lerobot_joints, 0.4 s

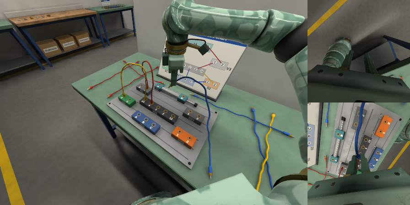R joints 112 39 -94 100 142 -120 -149, 478 -195 223, -1 -6 -100, -94 34 -1, 13. L joints 65 91 -49 128 137 -119 -21, 331 399 178, 0 -1 -100, 99 -16 0, 34. Torso joints 341. Base. Head -15 47. Camera 142 -21 496, 65 -18 -74, -26 -97 0
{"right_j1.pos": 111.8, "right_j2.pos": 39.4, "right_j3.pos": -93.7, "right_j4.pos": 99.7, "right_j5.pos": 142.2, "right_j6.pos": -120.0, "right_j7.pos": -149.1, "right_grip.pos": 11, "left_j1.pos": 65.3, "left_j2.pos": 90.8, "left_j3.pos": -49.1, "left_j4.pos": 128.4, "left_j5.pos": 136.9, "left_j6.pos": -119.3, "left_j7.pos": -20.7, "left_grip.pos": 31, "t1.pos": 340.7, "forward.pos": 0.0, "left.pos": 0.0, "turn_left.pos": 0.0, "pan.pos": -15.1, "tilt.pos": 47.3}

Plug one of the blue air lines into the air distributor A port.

{"right_j1.pos": 109.5, "right_j2.pos": 29.0, "right_j3.pos": -94.1, "right_j4.pos": 97.3, "right_j5.pos": 140.9, "right_j6.pos": -124.2, "right_j7.pos": -155.3, "right_grip.pos": 0, "left_j1.pos": 65.3, "left_j2.pos": 90.9, "left_j3.pos": -49.1, "left_j4.pos": 128.4, "left_j5.pos": 136.9, "left_j6.pos": -119.2, "left_j7.pos": -20.8, "left_grip.pos": 31, "t1.pos": 340.7, "forward.pos": 0.0, "left.pos": -0.1, "turn_left.pos": 0.0, "pan.pos": -15.0, "tilt.pos": 47.3}
